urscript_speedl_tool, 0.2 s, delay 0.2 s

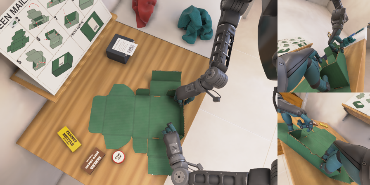R 159 1080 445, -8 99 -7, -99 -8 -6, 0, tips 16 36 123, 21 49 125, 5 48 124, -13 47 122. L 95 1076 305, -15 76 63, 19 65 -74, 29, tips 16 -16 107, 16 -77 107, 6 -43 74, -10 -40 66. Base. Camera 1138, -4 91 42, 100 4 0

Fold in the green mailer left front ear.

speedl(in_tool([0.000, 0.000, 0.000, 0.00, 0.00, 0.00]), a=5) # right
rq_move(255) # right
set_thumb([0.000, 0.000, 0.000]) # right
set_index([0.000, 0.000, 0.000]) # right
set_middle([0.000, 0.000, 0.000]) # right
set_ring([0.000, 0.000, 0.000]) # right
speedl(in_tool([0.060, -0.045, 0.038, -0.01, 0.25, 0.31]), a=5) # left
rq_move(178) # left
set_thumb([0.000, 0.000, 0.000]) # left
set_index([0.000, 0.000, 0.000]) # left
set_middle([0.000, 0.000, 0.000]) # left
set_ring([0.000, 0.000, 0.000]) # left
set_base([0.000, 0.000, 0.00])
